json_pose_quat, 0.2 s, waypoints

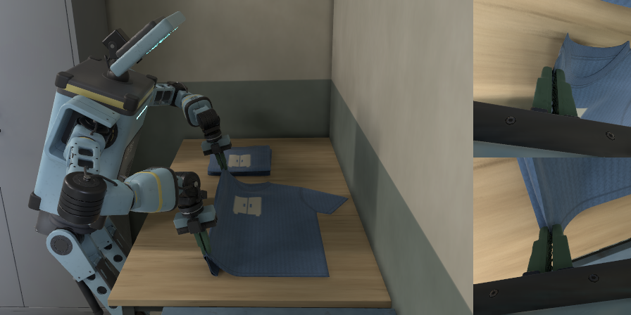R 376 -346 85, 25 0 -97, 97 -2 25, 4. L 390 297 87, 27 0 -96, 96 -2 27, 4. Base. Camera 529 -1630 831, -4 94 -34, 100 3 -3
{"right": {"position": [0.376, -0.346, 0.085], "rotation": [0.087, 0.709, 0.694, 0.090], "gripper": 0.004}, "left": {"position": [0.390, 0.297, 0.087], "rotation": [0.096, 0.707, 0.694, 0.095], "gripper": 0.004}, "base": [0.000, 0.000, 0.000]}

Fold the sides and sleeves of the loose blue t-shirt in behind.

{"right": {"position": [0.363, -0.347, 0.074], "rotation": [0.093, 0.709, 0.692, 0.096], "gripper": 0.002}, "left": {"position": [0.376, 0.297, 0.075], "rotation": [0.102, 0.706, 0.693, 0.101], "gripper": 0.003}}
